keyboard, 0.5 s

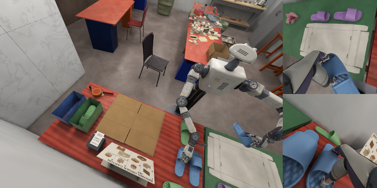R 526 1096 105, -11 97 -21, -44 -23 -87, 96, tips 15 -11 123, 21 102 125, 4 104 125, -13 105 122, -28 103 103. L 1020 868 215, -25 84 49, -38 -54 75, 53, tips 17 -14 124, 21 -85 125, 4 -81 125, -12 -86 122, -28 -80 109. Base. Camera 1141, 9 81 58, 99 -11 0

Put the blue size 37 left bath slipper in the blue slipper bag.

R> x42 thumb 0 15 0 index 0 -12 0 middle 0 -15 0 ring 0 -13 0 little 1 -10 3 L> x15 thumb -2 -1 0 ring 0 1 0
